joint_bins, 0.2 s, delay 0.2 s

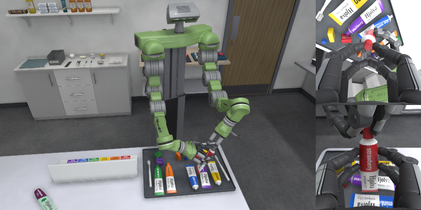R joints 17 -3 68 33 100 -114 46, 597 -124 147, 27 84 -47, 95 -31 -1, 29, tips 18 -22 146, 18 24 146, -18 27 146, -18 -24 146. L joints -20 54 6 61 100 -161 -133, 594 -102 206, -14 -41 -90, 54 -79 27, 11, tips 18 13 146, 18 -14 146, -18 -6 143, -18 5 143. Torso joints 775. Base. Camera 1247 -691 1005, -77 34 -55, 41 91 -1

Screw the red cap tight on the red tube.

128 128 128 128 128 128 128 30 128 128 128 128 128 128 128 128 128 128 128 128 129 128 124 132 133 124 97 0 128 128 128 128 128 128 128 128 128 128 128 128 128 128 128 128
